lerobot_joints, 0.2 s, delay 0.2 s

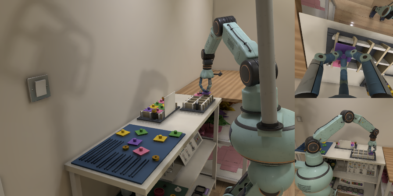R joints 55 49 74 7 53 -133, 337 -505 97, 0 0 -100, 28 96 0, 10, tips 0 -13 146, 11 6 146, -12 6 146. Torso joints 286. Base. Camera -110 1157 537, 47 -84 -28, -88 -48 -4
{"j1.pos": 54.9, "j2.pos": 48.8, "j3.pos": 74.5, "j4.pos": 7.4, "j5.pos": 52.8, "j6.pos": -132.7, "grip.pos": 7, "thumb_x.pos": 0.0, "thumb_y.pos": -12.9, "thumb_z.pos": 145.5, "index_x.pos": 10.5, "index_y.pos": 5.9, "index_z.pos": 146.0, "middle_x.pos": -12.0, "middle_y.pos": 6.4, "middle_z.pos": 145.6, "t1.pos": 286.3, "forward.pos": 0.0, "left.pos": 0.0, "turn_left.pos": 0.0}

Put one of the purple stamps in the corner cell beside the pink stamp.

{"j1.pos": 54.8, "j2.pos": 48.8, "j3.pos": 75.1, "j4.pos": 7.1, "j5.pos": 51.9, "j6.pos": -132.7, "grip.pos": 0, "thumb_x.pos": 0.0, "thumb_y.pos": 0.0, "thumb_z.pos": 138.3, "index_x.pos": -6.6, "index_y.pos": -4.9, "index_z.pos": 135.0, "middle_x.pos": 5.2, "middle_y.pos": -3.2, "middle_z.pos": 134.4, "t1.pos": 286.3, "forward.pos": 0.0, "left.pos": 0.1, "turn_left.pos": 0.0}
